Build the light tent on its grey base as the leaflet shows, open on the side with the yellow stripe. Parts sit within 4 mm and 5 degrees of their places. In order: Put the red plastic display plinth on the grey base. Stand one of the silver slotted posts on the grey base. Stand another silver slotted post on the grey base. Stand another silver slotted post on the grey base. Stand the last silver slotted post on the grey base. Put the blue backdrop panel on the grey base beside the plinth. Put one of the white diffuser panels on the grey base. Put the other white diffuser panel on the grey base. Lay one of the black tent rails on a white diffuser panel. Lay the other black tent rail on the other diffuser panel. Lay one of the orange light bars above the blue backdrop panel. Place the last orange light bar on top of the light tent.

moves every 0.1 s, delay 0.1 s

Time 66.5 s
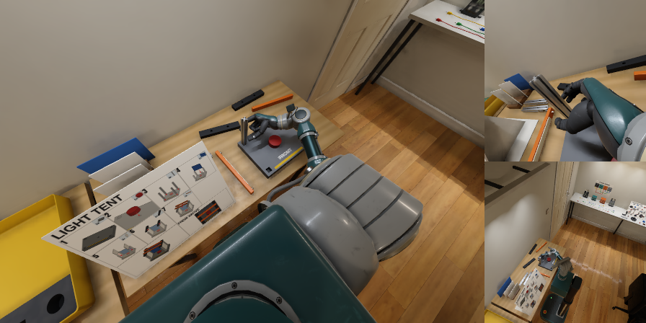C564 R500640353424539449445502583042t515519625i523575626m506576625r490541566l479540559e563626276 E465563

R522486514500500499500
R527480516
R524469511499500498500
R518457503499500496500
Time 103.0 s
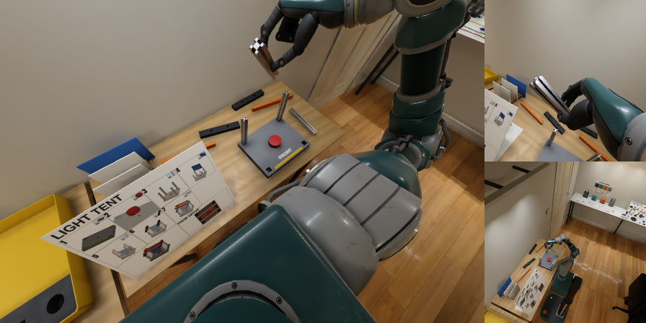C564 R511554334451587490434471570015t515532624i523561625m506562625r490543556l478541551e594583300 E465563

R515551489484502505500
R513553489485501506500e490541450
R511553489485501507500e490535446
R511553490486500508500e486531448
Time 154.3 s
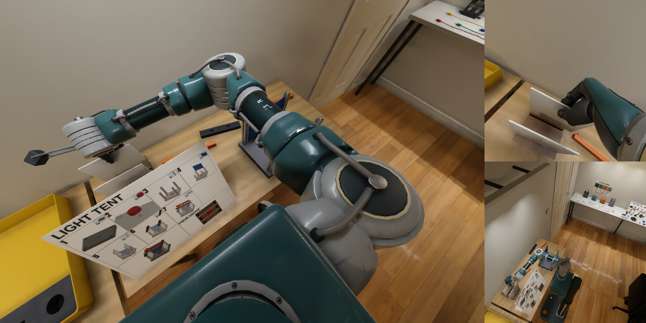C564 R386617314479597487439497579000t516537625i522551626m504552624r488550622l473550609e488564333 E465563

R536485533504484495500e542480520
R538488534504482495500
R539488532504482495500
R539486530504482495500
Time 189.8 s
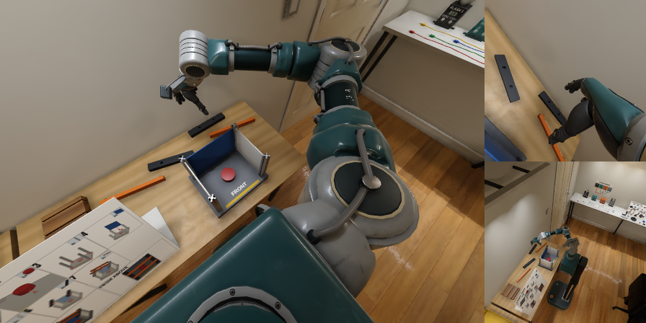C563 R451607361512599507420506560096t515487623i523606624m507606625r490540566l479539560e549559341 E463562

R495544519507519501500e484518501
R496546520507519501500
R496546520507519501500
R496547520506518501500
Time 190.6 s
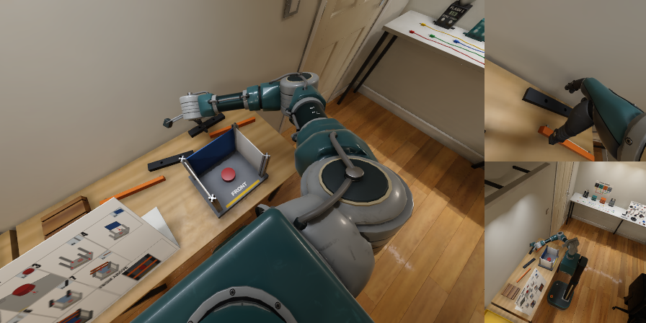C563 R449644377515598515457493590096t515487623i523606624m507606625r490540566l479539560e534578340 E463562

R500514499
hold
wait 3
R500499499
hold
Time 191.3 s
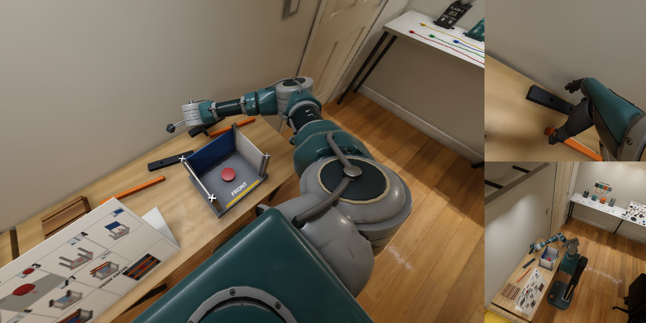C563 R448649377515598516458492590096t515487623i523606624m507606625r490540566l479539560e532580339 E463562

R500499500
hold
R500499499
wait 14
R501506498
R501514498500500499500
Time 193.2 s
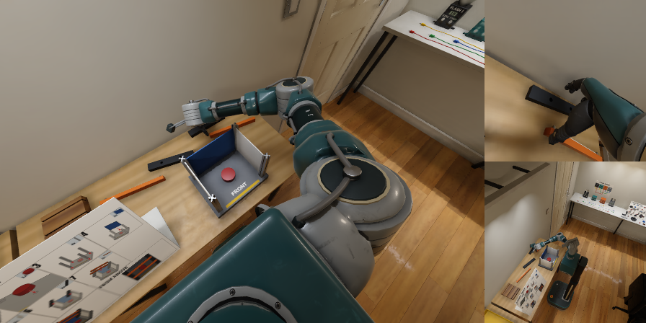C563 R449649378515598516458492590096t515487623i523606624m507606625r490540566l479539560e532580339 E463562

R501519498
R500519499
R500518499
R500515498
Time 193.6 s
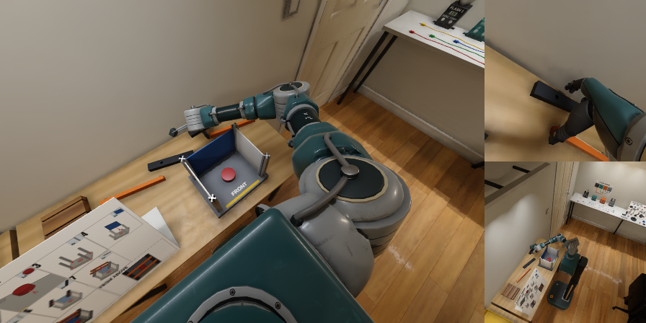C563 R449656378516598516458492590096t515487623i523606624m507606625r490540566l479539560e531584338 E463562

R500508498
R500502499
hold
hold
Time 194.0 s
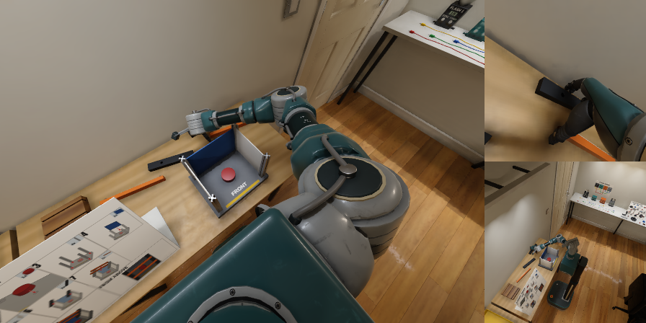C563 R449661377516598516458492590096t515487623i523606624m507606625r490540566l479539560e530586337 E463562

hold
Rt500507502i500494502m500498500
Rt500513502i500488502m500492500
Rt500516501i500485501m500488500
Rt500512500i500492500m500488500
Rt500509499i500507499m500488500
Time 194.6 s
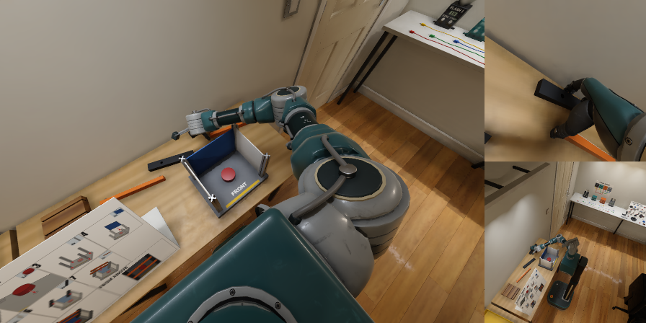C563 R449661377516598516458492590087t515497625i523597626m506601625r490540566l479539560e530586337 E463562

Rt500511500m500498500
Rt500505500i501500500m500499500
Rt501516499i500487500m500495499r500500498l500501498
Rt502528494i499479500m499485498r500500497l501500497
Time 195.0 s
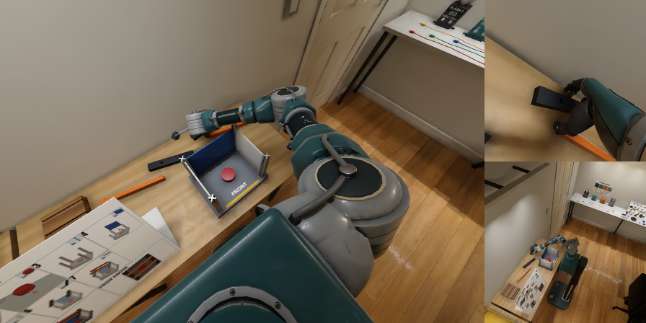C563 R449661377516598516458492590068t515512624i524599625m507591625r490540566l479539560e530586337 E463562

Rt500498500i500501500m500499500r500501500l500500501
Rt499494502i500503500r500500501l500500502
Rt499490502i500499499
Ri500491499
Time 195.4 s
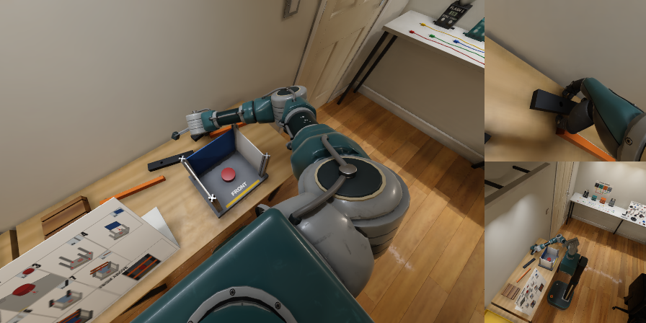C563 R449661377516598516458492590048t516523623i523588626m506585625r490540565l479539559e530586337 E463562

Ri500490500m500501500
Rt500510498i500497500m500495499l500500499
Rt502525494i499492499m500486498r500500497l501500497
Rt500498500i500497500m500496500r500500501l501500500
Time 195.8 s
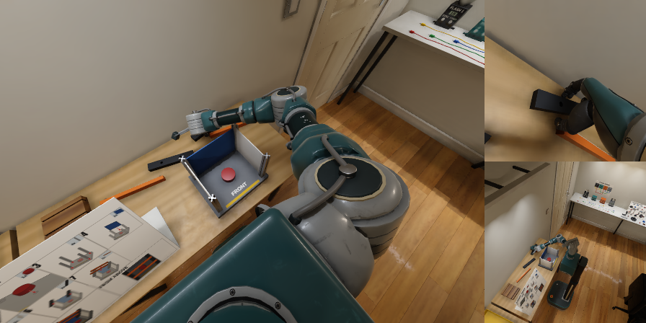C563 R449661377516598516458492590049t515520624i523579625m506588625r490540566l478539560e530586337 E463562

Rm500500501r500500501
Rt500505500i500495500m500494500r500501500l500500501
Rt502520495i499489498m499488498r500500497l500500497
Rt501519495r500500497l501500497
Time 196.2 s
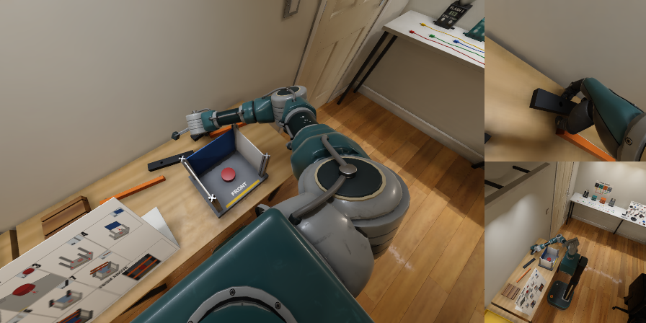C563 R449661377516598516458492590043t515521624i523576625m506583625r490540566l479539559e530586337 E463562

R500499498500499500500t499488501i501503500m500496500r500500502l500500501
R499499498500497499500t499485502r500500502l500500502
R499500497500496499500t499485502i501504501m501496501r500500502
R498500497500497499500t500494501i500501501m500498501r500500501l500500501
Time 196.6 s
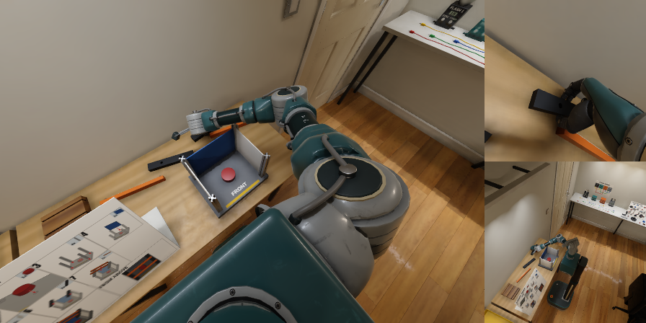C563 R449661377516597516456493590040t515521624i524575625m506576625r490540565l479539559e530586337 E463562

R498500497500497498500t500501499m500500501
R498499498500496498500t500504500i500499500m500501500
R499499498500496499500
R499499498500497499500t500502500
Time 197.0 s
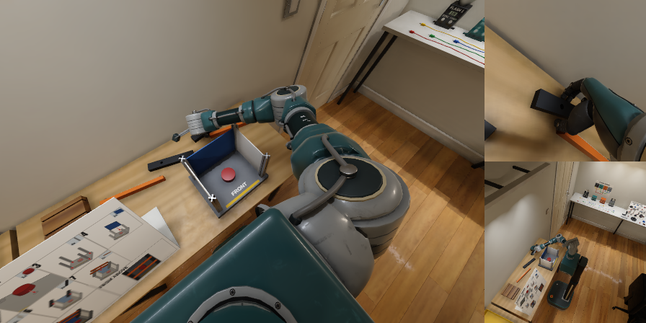C563 R448661377517597516451494587045t515516624i524576626m506575626r490540566l479539560e530585337 E463562

R499499498499497498500
R498499498499497498500
R499500497500497499500e499495502
R499500497500496499500e499496502
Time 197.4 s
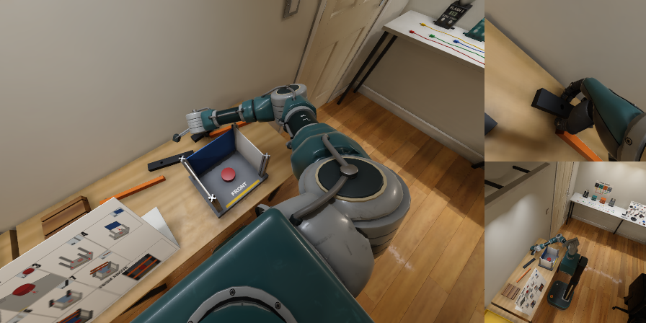C563 R448661376519597516447496585043t515518625i524576626m507576626r490540566l479539560e530585337 E463562

R499499498500496499500
R499500498500497499500
R499500497500497498500
R498500497499497498500
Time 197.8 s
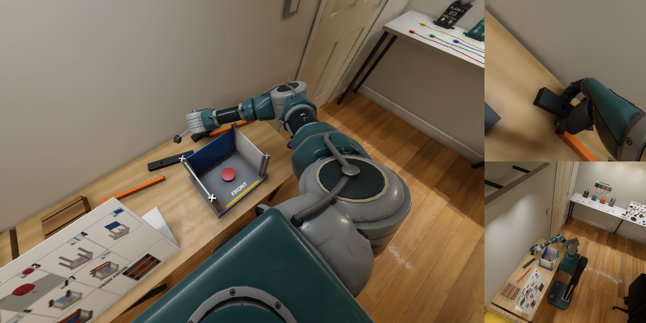C563 R447661376519597517443497582043t515518625i524576626m507576626r490540566l479539560e530583338 E463562

R498499497499496499500
R499500498500496499500
R500500498
hold
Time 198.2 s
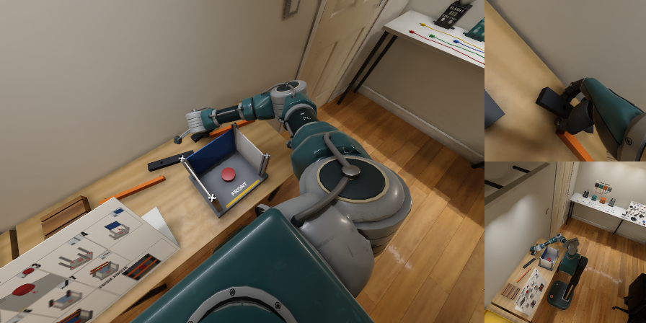C563 R447661375520596517439499579043t515518625i524576626m507576626r490540566l479539560e530583338 E463562

hold
R500490499t500498500i500502500m500501500
R501480499499500500500t500496500i500504500m500503500
R504475503498499502500
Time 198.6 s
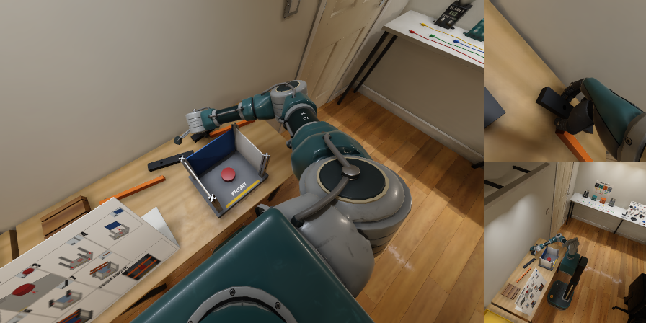C563 R447660375521596518438499579043t515518625i524576626m507576626r490540566l479539560e530582338 E463562

R508479506495498505500
R512486511493497507500
R515494513492496509500
R516499514491496510500e523491499
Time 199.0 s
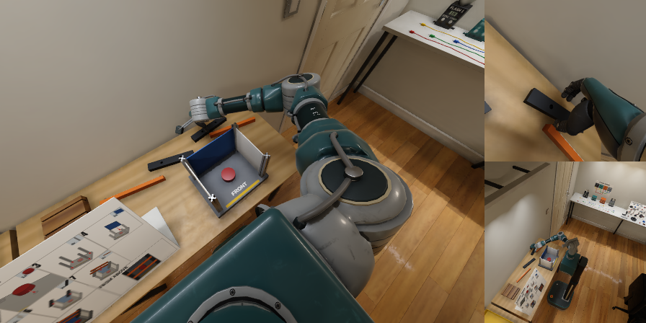C563 R450652378514598512436500577050t515515624i524580626m507579626r490540566l479539560e537578339 E463562

R515501514491496510500
R511509510494497507500
R506518505497498504500
R502522500
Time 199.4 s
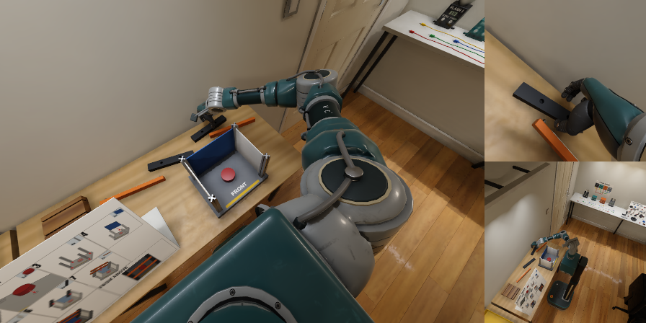C563 R455652383502600502432500573050t515515624i524580626m507579626r490540566l479539560e545575338 E463562

R500519499
R500511498
R500503499
hold
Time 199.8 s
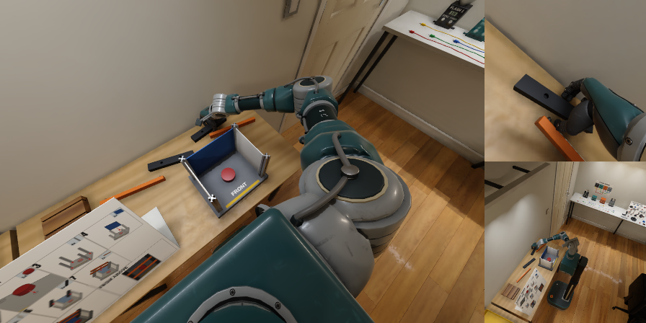C563 R456661383500600500431500573050t515515624i524580626m507579626r490540566l479539560e544579338 E463562

hold
Rt500504500i500497500m500496500
Rt500506500i500495500m500494500
Rt500506500i500495500
Rt500505500i500494500m500494500
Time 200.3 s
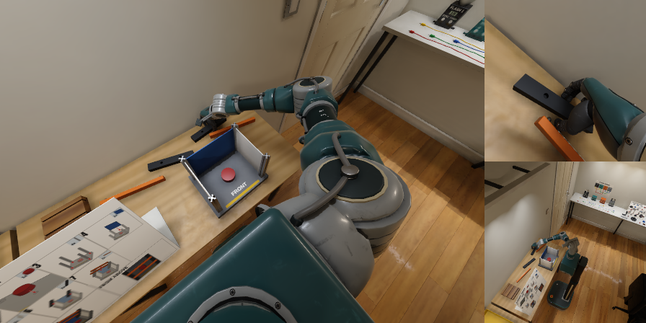C563 R456661384500600500431500573044t515518625i524577626m507576626r490540566l479539560e544579338 E463562

Rt500504500i500494500m500494500
Rt500504500i500494500m500494500
Rt500504500i500494500m500499500
Rt500500499i500494500
